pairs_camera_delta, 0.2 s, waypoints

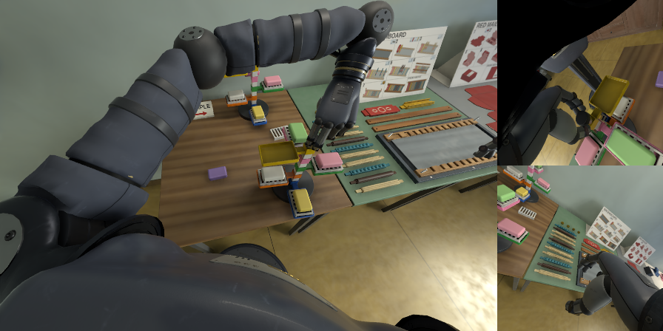R 498 9 325, 1 54 84, 6 -84 54, 70, tips 15 4 125, 23 89 126, 6 89 125, -10 40 66, -22 39 60. L 165 -69 418, 0 54 84, 37 -78 50, 27, tips 16 -25 124, 23 -67 125, 6 -67 125, -10 -43 56, -22 -42 51. Base. Head 18 57. Camera 1378, 0 -54 -84

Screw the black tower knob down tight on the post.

R: position x=+0 y=+0 z=+0 index index_x=+0 index_y=+0 index_z=+0 middle middle_x=+0 middle_y=-1 middle_z=+0 ring ring_x=+0 ring_y=+0 ring_z=+0 little little_x=+0 little_y=+0 little_z=+0 | L: position x=+0 y=+0 z=+0 rotation rx=+0.0 ry=-0.9 rz=-1.4 grip=+7 thumb thumb_x=+0 thumb_y=+3 thumb_z=+0 index index_x=+0 index_y=-5 index_z=+0 middle middle_x=+0 middle_y=-5 middle_z=+0 ring ring_x=-1 ring_y=+0 ring_z=+0 little little_x=+1 little_y=+1 little_z=+0 | base forward=+0 left=+0 turn_left=+0.0
